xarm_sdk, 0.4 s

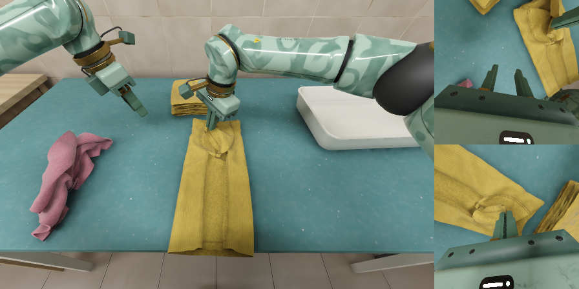R 598 17 80, 7 18 -98, 75 64 17, 3. L 587 205 147, 7 -26 -96, -71 -69 13, 36. Base. Head 0 49. Camera 226 0 417, 66 0 -75, 0 -100 0
right.set_servo_cartesian([597.5, 17.2, 80.0, 170.1, -5.2, 131.4])
right.set_gripper_position(21)
left.set_servo_cartesian([586.8, 205.4, 147.0, 172.3, -13.4, -43.9])
left.set_gripper_position(281)
base.move(0.0, 0.0, 0.0)
head.move(0.0, 48.8)

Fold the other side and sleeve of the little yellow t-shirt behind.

right.set_servo_cartesian([598.6, 20.9, 76.9, 170.9, -4.7, 131.0])
right.set_gripper_position(41)
left.set_servo_cartesian([587.0, 205.4, 146.8, 172.3, -13.4, -43.9])
base.move(0.2, 0.0, 0.0)
head.move(-0.1, 48.8)
